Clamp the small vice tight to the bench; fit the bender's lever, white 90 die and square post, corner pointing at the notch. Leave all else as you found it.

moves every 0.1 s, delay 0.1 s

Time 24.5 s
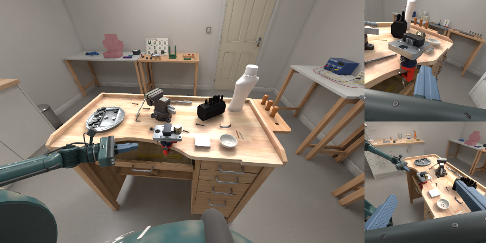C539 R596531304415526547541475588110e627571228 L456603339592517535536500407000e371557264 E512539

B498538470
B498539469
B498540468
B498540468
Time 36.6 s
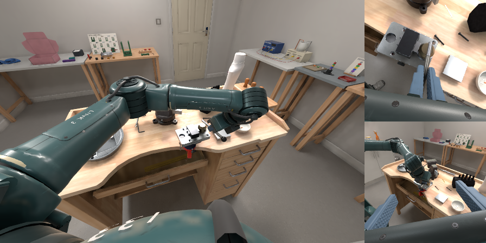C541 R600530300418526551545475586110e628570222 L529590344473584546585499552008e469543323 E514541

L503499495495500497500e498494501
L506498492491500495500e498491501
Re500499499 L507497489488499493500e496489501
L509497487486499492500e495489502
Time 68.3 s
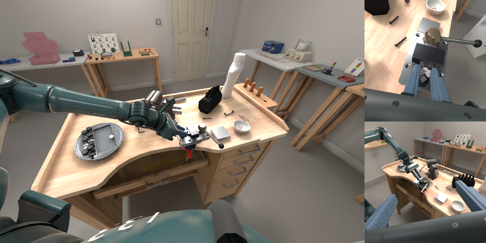C541 R600531300418526551545475586110e628570222 L504600348566569529540501408020e401532312 E514541

hold
hold
L499500501499497499500
L499499502499494499500
L500499502500494500500
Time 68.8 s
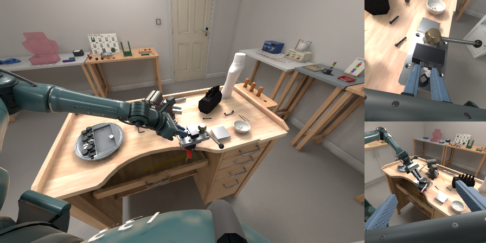C541 R600531300418526551545475586110e628570222 L503600348566569529541500409020e401533311 E514541

L502499501500496500500
L503500500500498500500
hold
L502500498
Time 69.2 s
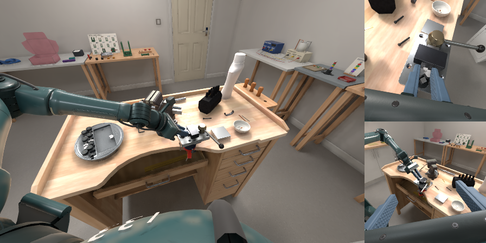C541 R600531300418526551545475586110e628570222 L504600348564569533547499412020e401535312 E514541

L502501497500501500500
L502501497500504500500
L501501499500507500500
L501500499499508500500
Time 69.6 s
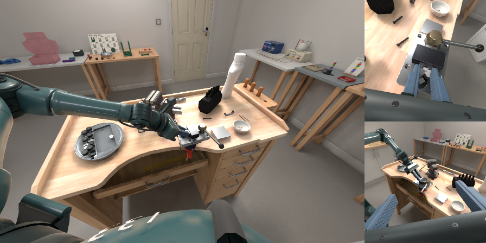C541 R600531300418526551545475586110e628570222 L504600348564569533545500411020e401535312 E514541

L501500500500508500500e507485503
L502500501
L502500501
L501501502
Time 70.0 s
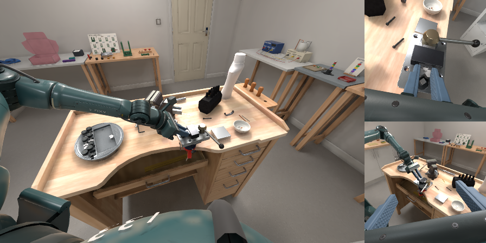C542 R600531300418526551545475586110e628570222 L505600348567569526536500407020e403530313 E514541

hold
hold
hold
L500501501
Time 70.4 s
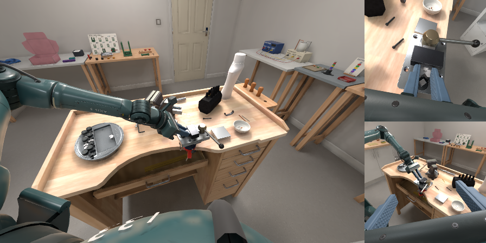C541 R600530300418526551545475586110e628570222 L505600348567569526536500407020e404530313 E514541

L500500501499500499510
hold
L500500500500500500500
hold
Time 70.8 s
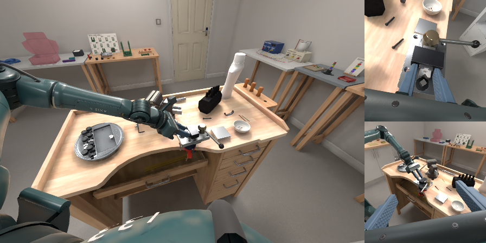C541 R600531300418526551545475586110e628570222 L505600348568569525536499407030e403529313 E514541

hold
hold
L500497501
L499494500
L499488500
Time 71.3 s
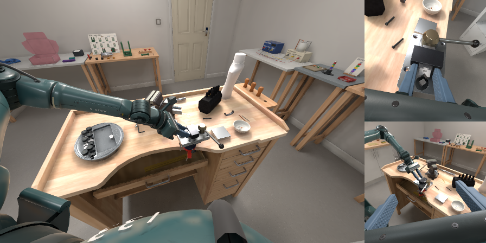C541 R600530300418526551545475586110e628570222 L505600348568569525536499407030e403529313 E514541

L499482499
L499474497501500499500
L498469493501500498500
L495466490502501497500e486488486
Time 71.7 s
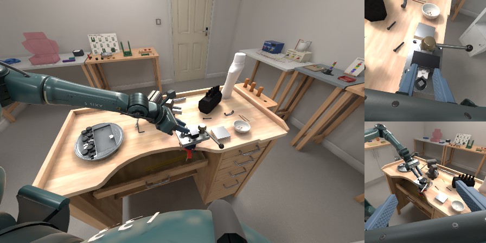C541 R600531300418526551545475586110e628570222 L504593348568569526536499407030e401526311 E514541

L493465488502501497500
L493468487
L494473488501501498500
L496481491
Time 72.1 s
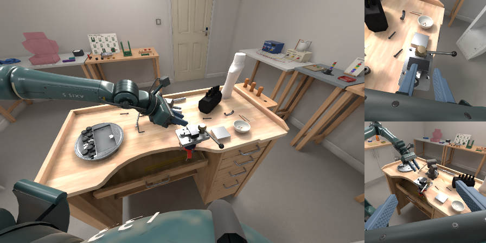C541 R600530300418526551545475586110e628570222 L502578343570566527535500407030e395522304 E514541

L498487495
L500494498500500499500
L500498500
hold
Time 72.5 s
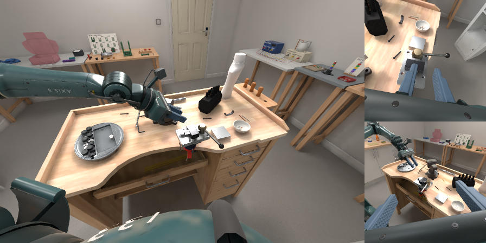C541 R600530300418526551545475586110e628570222 L501572341572564527535500406030e392522302 E514541

hold
hold
hold
hold
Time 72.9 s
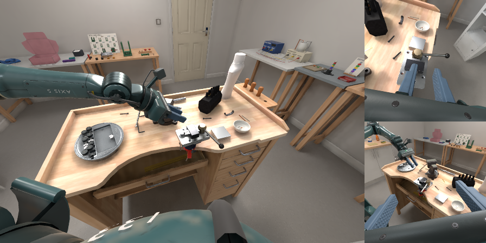C541 R600530300418526551545475586110e628570222 L501572341572564527535500406030e392522301 E514541

hold
hold
hold
hold
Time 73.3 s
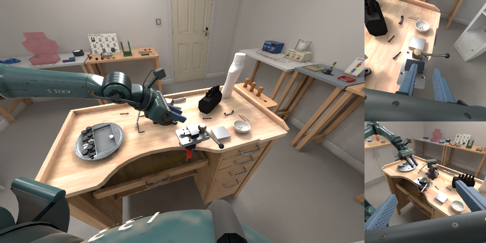C541 R600530300418526551545475586110e628570222 L501572341572564527535500406030e392522301 E514541

done
